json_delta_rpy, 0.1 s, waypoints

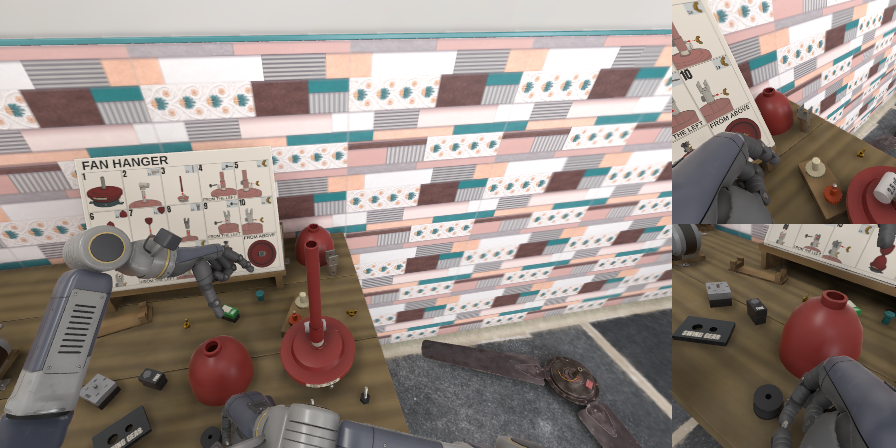R 316 185 768, -22 42 -88, 88 47 0, 0, tips 18 36 106, 19 53 108, 7 45 63, -10 42 56, -22 42 51. L 536 202 916, -13 -51 -85, -97 26 0, 72, tips 15 12 123, 16 -105 123, 6 -44 74, -10 -40 66, -21 -39 60. Base. Head 0 36. Camera 121 1 1377, 81 0 -59, 0 -100 0

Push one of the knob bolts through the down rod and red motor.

{"right": {"position": {"x": 0.6, "y": 0.3, "z": 14.4}, "rotation": {"roll": 0.3, "pitch": -0.2, "yaw": 0.9}, "thumb": {"thumb_x": 0.2, "thumb_y": 5.7, "thumb_z": -2.4}, "index": {"index_x": 0.9, "index_y": -5.5, "index_z": -3.5}, "middle": {"middle_x": 0.0, "middle_y": -0.6, "middle_z": -0.1}, "ring": {"ring_x": -0.2, "ring_y": 0.2, "ring_z": -0.2}, "little": {"little_x": 0.5, "little_y": -0.4, "little_z": 0.5}}, "left": {"position": {"x": -12.9, "y": 5.1, "z": 10.4}, "rotation": {"roll": -2.0, "pitch": 0.6, "yaw": 0.7}, "grip": 0.48, "thumb": {"thumb_x": 0.0, "thumb_y": -17.6, "thumb_z": -0.4}, "index": {"index_x": -1.2, "index_y": 18.0, "index_z": -2.9}, "middle": {"middle_x": 0.0, "middle_y": 0.0, "middle_z": -0.1}, "ring": {"ring_x": -0.1, "ring_y": -0.9, "ring_z": -0.5}, "little": {"little_x": 0.5, "little_y": 0.8, "little_z": -0.7}}, "base": {"forward": 0.4, "left": 0.0, "turn_left": 0.0}, "head": {"pan": 0.3, "tilt": 0.7}}
